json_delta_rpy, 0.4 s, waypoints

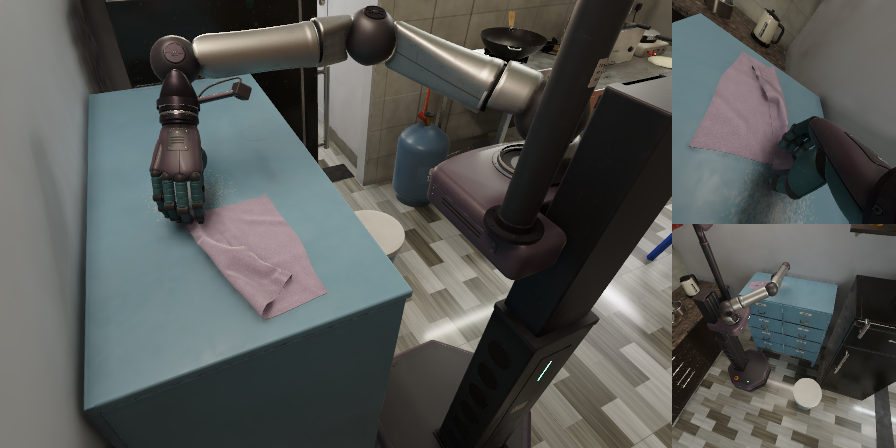R 211 596 1138, -4 5 -100, -96 28 5, 40, tips 15 19 125, 21 74 126, 4 74 125, -13 75 121, -28 77 109. Camera -372 610 1575, 68 -32 -66, -41 -91 2

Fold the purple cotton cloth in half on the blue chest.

{"arm": {"position": {"x": 0.2, "y": 0.4, "z": -2.9}, "grip": 0.36, "thumb": {"thumb_x": 1.1, "thumb_y": 9.1, "thumb_z": 0.0}, "index": {"index_x": 0.2, "index_y": -0.1, "index_z": 0.1}, "middle": {"middle_x": 0.0, "middle_y": 0.0, "middle_z": -0.3}, "ring": {"ring_x": 0.0, "ring_y": 0.1, "ring_z": 0.0}}}
